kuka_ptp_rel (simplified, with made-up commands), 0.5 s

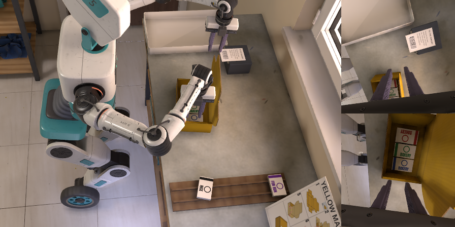R joints 107 39 -91 98 105 -98 -26, 458 -175 136, 0 0 -100, 100 -7 0, 40. L joints 110 12 -91 48 -76 107 -56, 571 125 202, -3 0 -100, 100 -7 -3, 35. Torso joints 210. Base. Camera 203 -1147 1613, 9 55 -83, 100 -5 7

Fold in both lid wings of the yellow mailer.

R: PTP_REL {A1 3.57, A2 3.01, A3 0.08, A4 -17.41, A5 -0.84, A6 -7.93, A7 -19.46}
R: GRIP(36.2)
L: PTP_REL {A1 0.01, A2 0.09, A3 0.02, A4 0.05, A5 0.01, A6 0.00, A7 -0.02}
